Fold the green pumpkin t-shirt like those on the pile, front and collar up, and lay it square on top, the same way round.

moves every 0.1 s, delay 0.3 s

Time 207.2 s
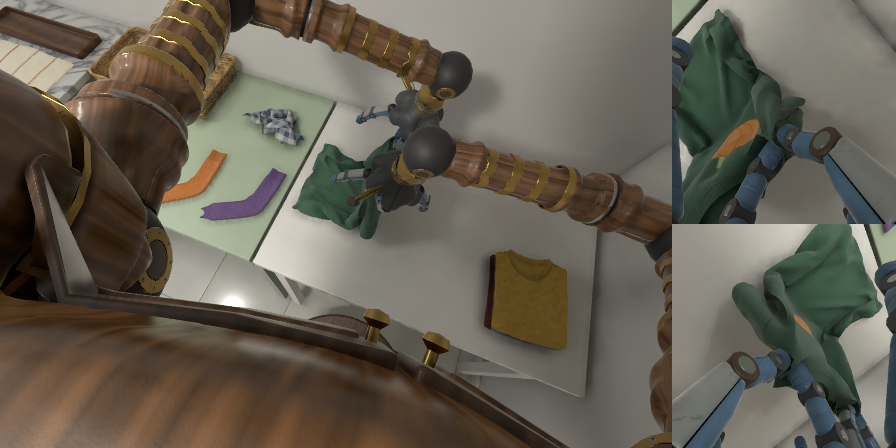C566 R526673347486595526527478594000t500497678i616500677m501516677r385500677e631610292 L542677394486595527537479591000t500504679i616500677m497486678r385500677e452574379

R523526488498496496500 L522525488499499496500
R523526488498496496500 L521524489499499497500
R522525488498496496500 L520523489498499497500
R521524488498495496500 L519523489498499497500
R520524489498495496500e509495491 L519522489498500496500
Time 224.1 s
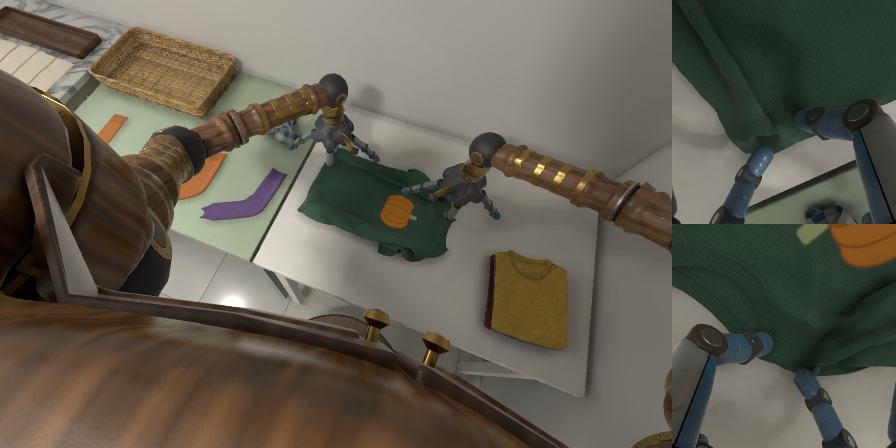C566 R587723366500600500531500595038t500471679i644500659m500529679r356500660e637608286 L495724414500600500483500401040t500529679i646500657m500470678r354500658e415633349

R500500499500499500500
R500502499 L500501499
R500503499 L500502499
R500502499 L500502499
R500502499 L500501499m500500501
R500503499 L500501499
R500503499
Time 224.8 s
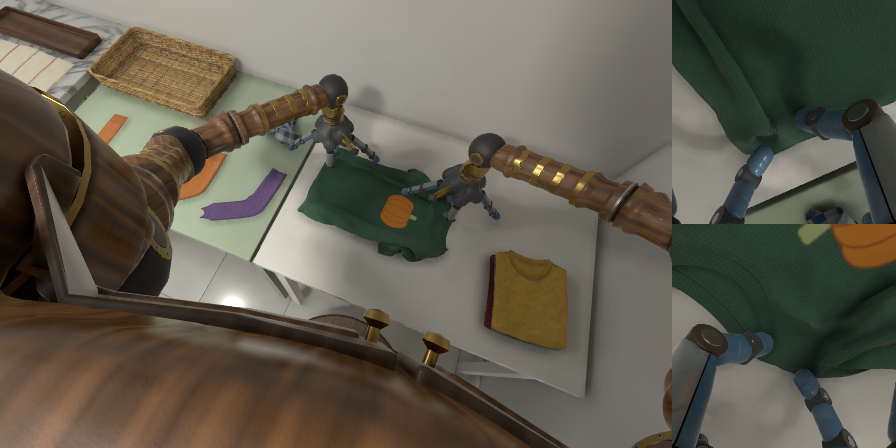C566 R587724366500600500530500595038t500471679i644500659m500529679r356500660e637609286 L495724414500600500483500401039t500529679i646500657m500470678r354500658e415634349

R500503499t500503500i502500498m500497500r498500498 L500502498t500497500m500502501
Rt500505500m500495500 L500502498500500500500t500495500m500504500
R500503499t500505500 Lt500495500m500504500
Rt500504500m500496500 Lt500495500m500504500
Rt500504500m500496500 Lt500495500m500503501
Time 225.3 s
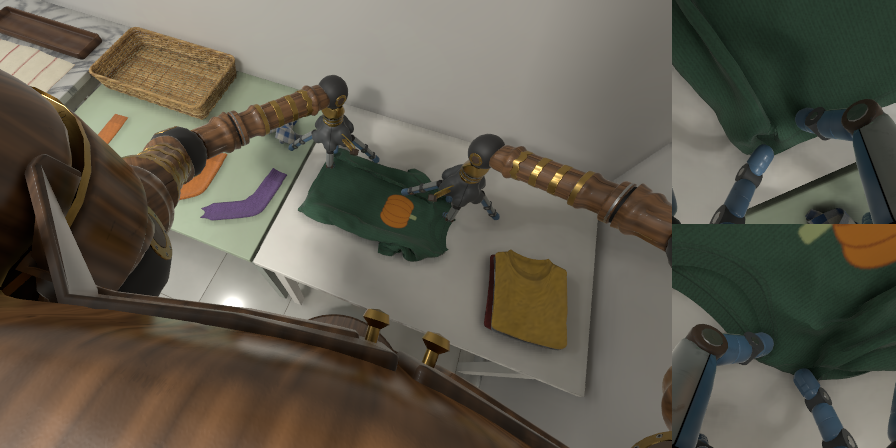C566 R587725366500600500530500595036t500472679i644500659m500528679r357500660e637610287 L495725414500600500483500401037t500529679i646500657m500471678r354500658e416634349

Rt500504501m500496501 L499502499t500495500m500503501
Rt500504501m500497501 Lt500495500m500503501
Rt500504501m500496501 Lt500495500m499503501
Rt500504500m500496500 Lt500495500m499503501
Rt500505500m500495500 Lt500495500m499503501
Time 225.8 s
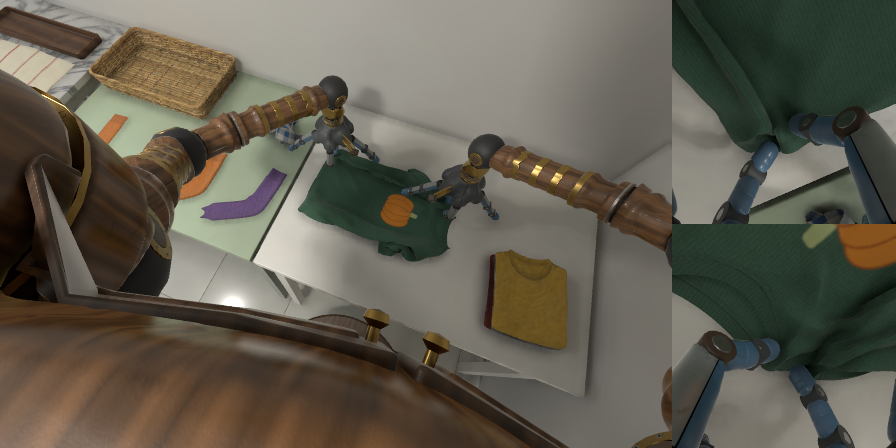C566 R587725367500600500530500595020t500481678i643500660m500520678r358500661e637610287 L495725414500600501483501401022t500520679i646500657m501479678r354500658e415634349

Rt500504500m500496500 Lt500495500m500503501
Rt500504501m500496501 Lt500495500m500503501
Rt500504500m500496500 L500501499t500495500m500504501
Rt500499500m500498500 L500502499t500495500m500504501
R500503498t500509494i501500499m500486492r498500498 Lt500494499m500504500
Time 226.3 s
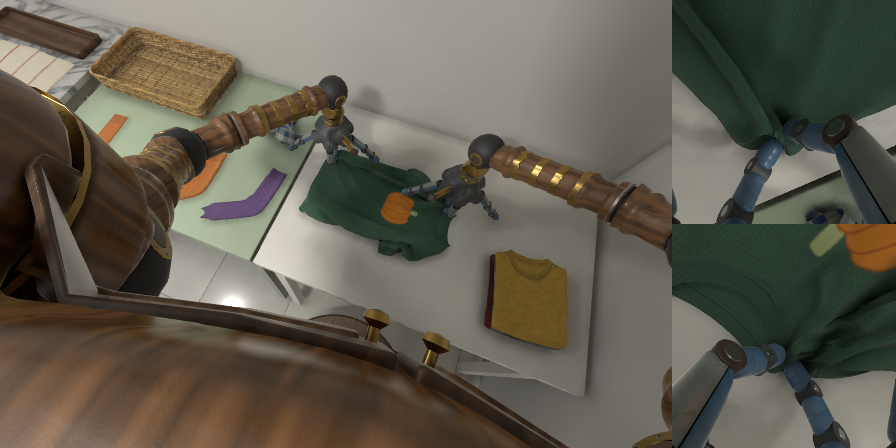C566 R587725367500600500530500595005t500489678i643500660m500514678r358500661e637610287 L495725415500600501483501401008t500513679i646500657m500485678r354500658e415634349

Rt500518489i497500502m500474483r502500501 L500502498t500496499m500502499
Rt500525484i494500505m500466475r505500504 Lt500488493i496500503m500515491r503500503
Ri493500506r507500505 Lt500479486i493500506m500528481r507500506
Ri494500504r505500504 Lt500473481i492500506m500536473r508500506
R500503499i495500503r503500502 Li492500506r508500506
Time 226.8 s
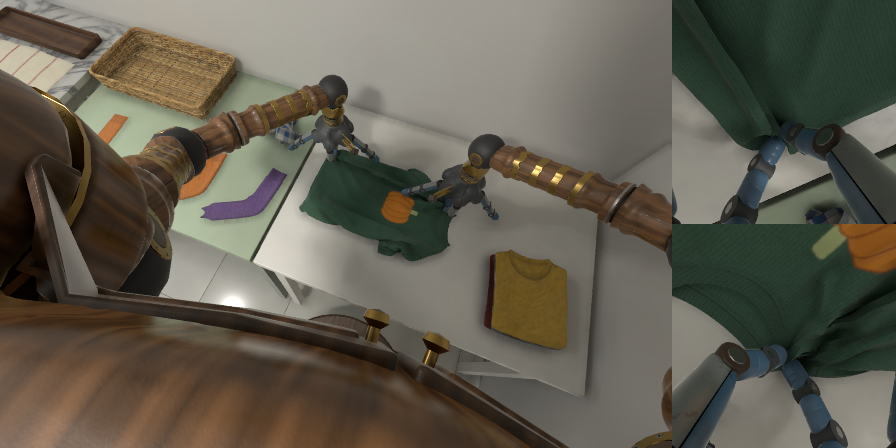C566 R587725367500600500530500595001t500491679i641500662m500511678r360500663e637610287 L495724415500600500483500401001t500508680i646500657m500488680r354500658e415634349

Ri495500503 L500501499i492500506m500535474r508500506
Ri493500504r501500500 Li492500505r508500505
Ri492500505r499500499 L500502499i492500505r508500505
Ri493500504 Li492500505r508500505
Ri495500503 Li492500504r508500505
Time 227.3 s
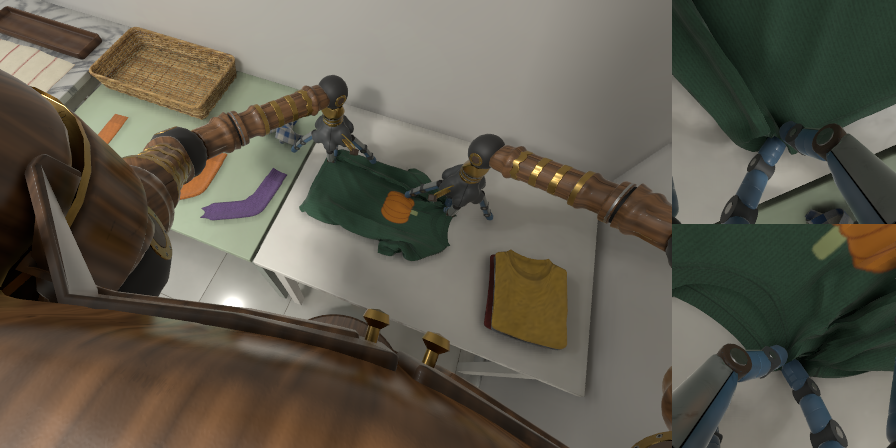C566 R587725367500600500530500595000t500491679i630500670m500511678r372500672e637610287 L495725414500600500483500401000t500508680i635500666m500489679r365500666e416634349

Ri497500501 Li492500504r509500505
Li493500504r508500504
Ri498500501 Lr506500503
Ri496500501 Li495500503r504500502
R500502499
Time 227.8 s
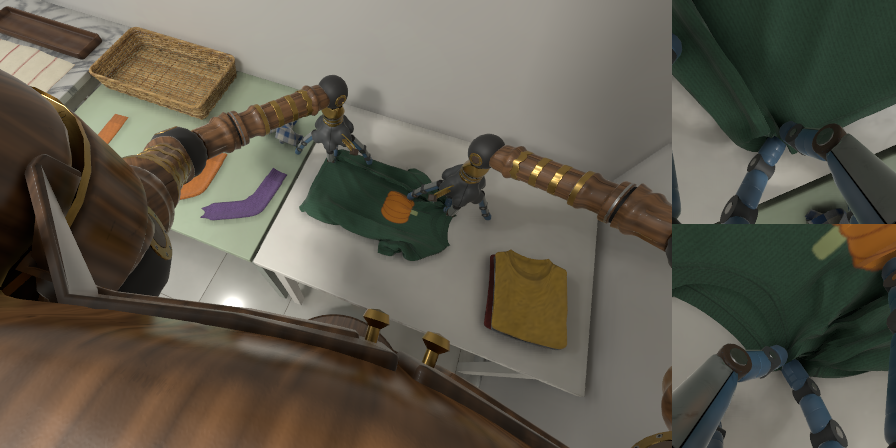C566 R587725367500600500530500595000t500491679i621500675m500511678r376500674e637610287 L495725415500600500483500401000t500508680i622500673m500489679r378500674e416634349

Ri497500501 L500503499
R500503499 L500502499
hold
hold
hold
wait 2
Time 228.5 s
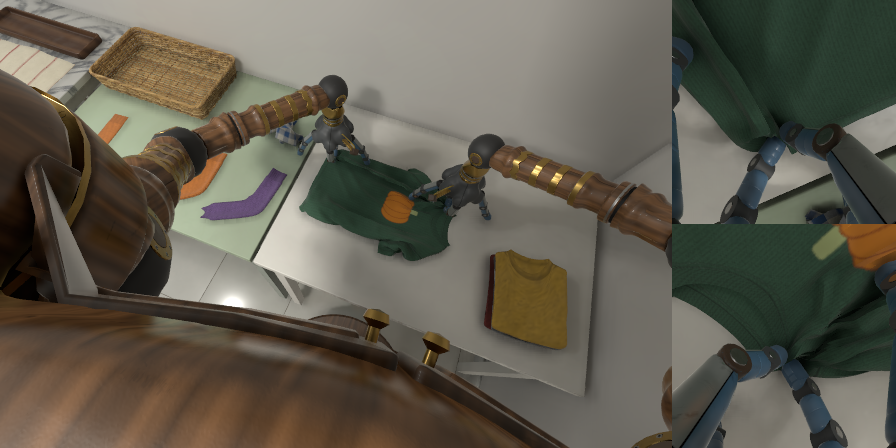C566 R587725367500600500530500595000t500491679i616500677m500511678r376500674e637610287 L495725415500600500483500401000t500508680i616500677m500489679r384500677e416634349

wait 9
R500496499501501500500 L500495499
R500488499 L499488498501501500500
R501480499502501499500 L499479499501502499500
R501473499502501499500t500524483 L498473498501503499500
R502469500503501499500e509484499 L498470498503504499500e491490505
R502468500504502499500e510483498 L499469498504504499500e489489504
R502468500504502499500e510484497 L498468499504504499500e489490503
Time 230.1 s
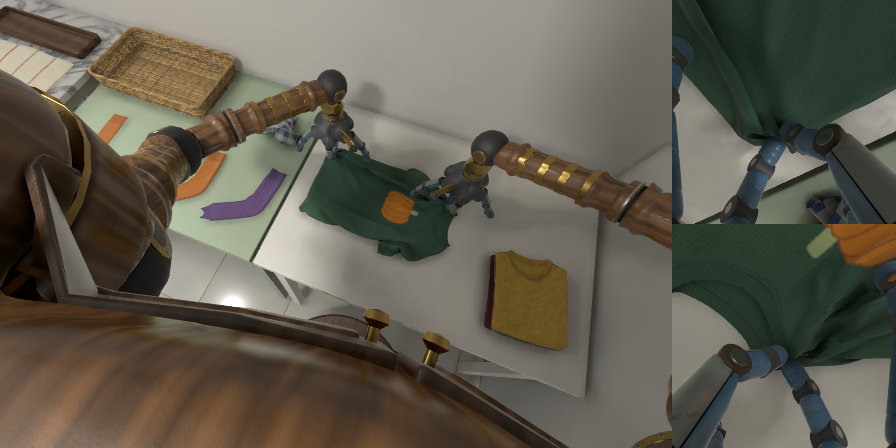C566 R587719366501600502532498595000t500491679i616500677m500511678r376500674e639608284 L494718414501600501481501402000t500508680i616500677m500489679r384500677e413633348

R502469500504501498500e508486498 L499469499504504499500e490491503
R503471502504501498500e507486498 L499471499504504499500
R502474502504501499500e506488498 L498474499503503499500
R501479501503501499500 L498479499503502499500
R501484500502501499500 L499484499502502499500
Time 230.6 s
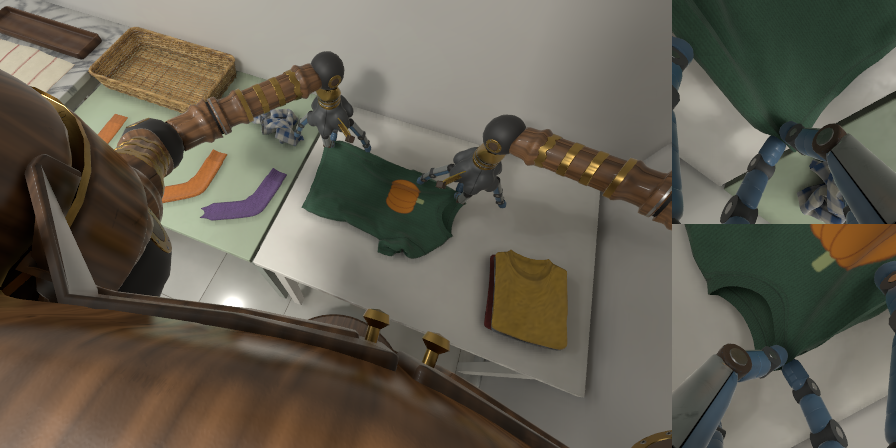C566 R588702367504599509534490593000t500491679i616500677m500511679r376500674e645599282 L494702414503600509474510404000t500508680i616500677m500489679r384500677e405628349

R501491500 L500491499
L500497499
R500500499
hold
hold
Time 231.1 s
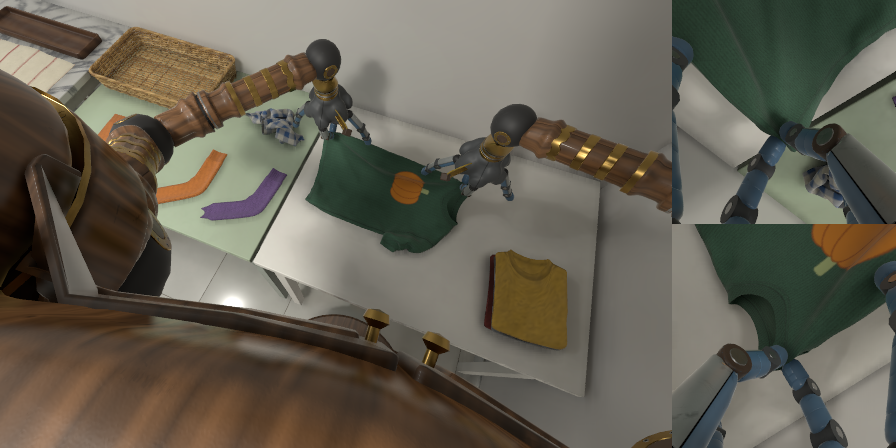C566 R589693368505599513536486592000t500491679i616500677m500511679r376500674e648594281 L494693414505599513470514405000t500508680i616500677m500489679r384500677e401626349

hold
hold
hold
hold
hold
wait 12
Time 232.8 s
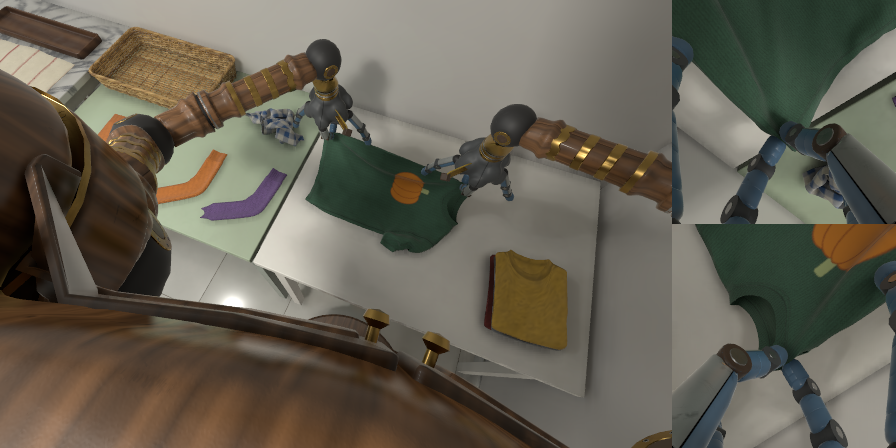C566 R589693368505599513535486592000t500491679i616500677m500511679r376500674e648594281 L494693414505599512470513405000t500508680i616500677m500489679r384500677e401626349

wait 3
R500493499501500500500 L500493499502501500500
R500487499502500499500 L499487499
R501482499502500499500 L499483498502501499500
R501480499502500499500e503489501 L500481498503501499500
R501478500503500499500e504487500 L500478499503501499500
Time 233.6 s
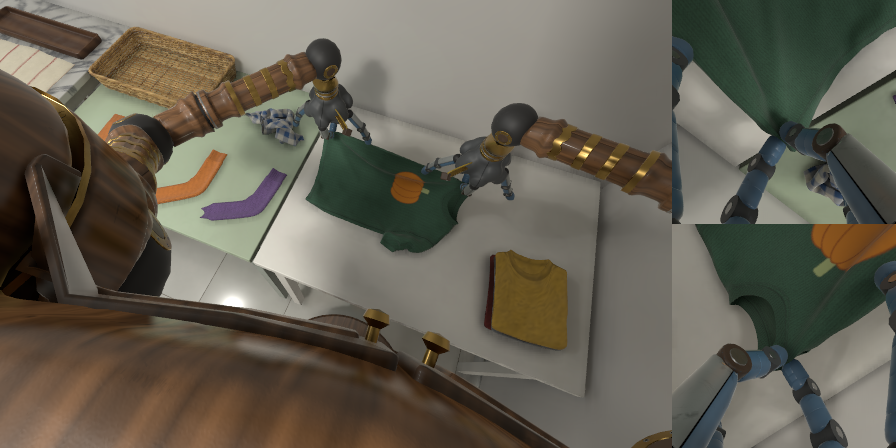C566 R589692368506599514535485592000t500491679i616500677m500511679r376500674e648594280 L494692414505599514470515406000t500508680i616500677m500489679r384500677e401625349

R501475501504500499500e504488499 L500475499503501499500
R501473501504500499500e504488499 L500473499504501499500
R502471502504501499500e504487499 L500471499504501499500
R502469503504501498500e503485501 L499469499504501499500
R502468503504500498500e503483501 L499469499505502498500
